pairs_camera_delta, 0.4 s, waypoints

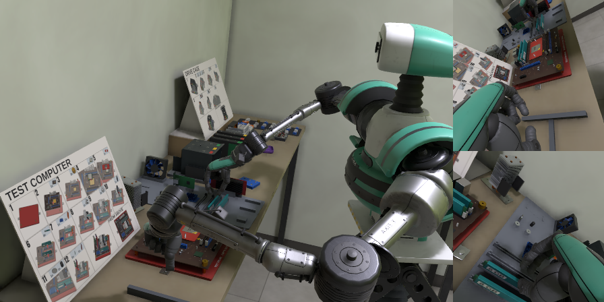R -38 133 1557, -15 92 36, -94 -25 25, 13, tips 15 33 124, 23 61 125, 6 61 126, -10 40 66, -21 39 59. L -126 245 1017, -9 93 36, 15 37 -92, 8, tips 18 -30 107, 18 -64 108, 7 -44 74, -10 -41 66, -22 -39 60. Base. Camera 1565, 10 -93 -35

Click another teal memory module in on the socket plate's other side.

R: position x=-2 y=+30 z=+10 rotation rx=+0.0 ry=+0.5 rz=+0.2 grip=-1 thumb thumb_x=+0 thumb_y=+0 thumb_z=+0 index index_x=+1 index_y=+0 index_z=+0 middle middle_x=+0 middle_y=+0 middle_z=+0 ring ring_x=+0 ring_y=+0 ring_z=+0 little little_x=+0 little_y=+0 little_z=+0 | L: position x=+0 y=+0 z=+0 grip=-1 thumb thumb_x=+1 thumb_y=+0 thumb_z=-1 index index_x=+0 index_y=+0 index_z=+0 middle middle_x=+0 middle_y=+0 middle_z=+0 little little_x=+0 little_y=-1 little_z=+0 | base forward=+0 left=+0 turn_left=+0.0
